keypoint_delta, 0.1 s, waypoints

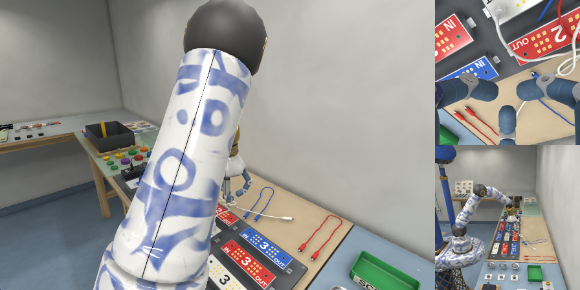R 54 397 550, 12 99 -2, 31 -2 95, 21, tips 0 -19 132, 16 9 133, -16 9 133. Base. Camera 538, 1 37 93, 100 -1 0

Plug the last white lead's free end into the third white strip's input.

R518500506503500509515496493t500500500i500500500m500500500 B500501500
